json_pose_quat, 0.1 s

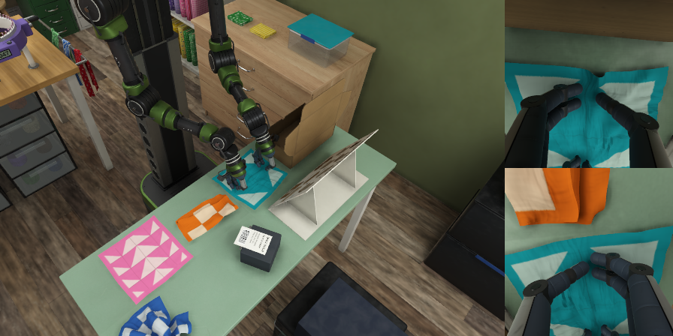R 525 -76 14, 0 1 -100, -100 0 0, 2, tips 0 -8 140, 12 11 143, -12 10 143. L 524 84 16, 0 0 -100, 100 0 0, 18, tips 0 18 144, 12 -17 146, -12 -17 146. Base. Camera 1194 -672 1204, -45 46 -77, 70 72 2
{"right": {"position": [0.525, -0.076, 0.014], "rotation": [0.001, -0.709, 0.705, 0.004], "gripper": 0.002, "thumb": [0.000, -0.008, 0.140], "index": [0.012, 0.011, 0.143], "middle": [-0.012, 0.010, 0.143]}, "left": {"position": [0.524, 0.084, 0.016], "rotation": [0.001, 0.706, 0.708, 0.000], "gripper": 0.018, "thumb": [0.000, 0.018, 0.144], "index": [0.012, -0.017, 0.146], "middle": [-0.012, -0.017, 0.146]}, "base": [0.000, 0.000, 0.000]}

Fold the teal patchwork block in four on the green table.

{"right": {"position": [0.525, -0.076, 0.013], "rotation": [0.002, -0.709, 0.705, 0.003], "gripper": 0.025, "thumb": [0.000, -0.021, 0.145], "index": [0.012, 0.020, 0.147], "middle": [-0.012, 0.021, 0.147]}, "left": {"position": [0.523, 0.084, 0.014], "rotation": [0.000, 0.706, 0.708, -0.001], "gripper": 0.028, "thumb": [0.000, 0.023, 0.146], "index": [0.012, -0.022, 0.147], "middle": [-0.012, -0.021, 0.147]}}
